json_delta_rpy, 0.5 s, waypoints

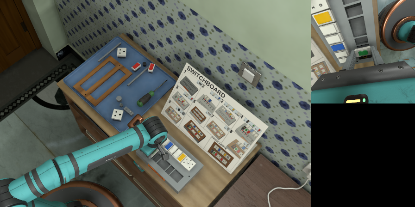R 465 -178 73, 0 1 -100, -99 16 0, 44. Camera 33 -493 1500, 39 27 -88, 58 -82 0

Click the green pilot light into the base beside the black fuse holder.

{"arm": {"position": {"x": -0.7, "y": 0.2, "z": -18.8}, "grip": 0.31}}
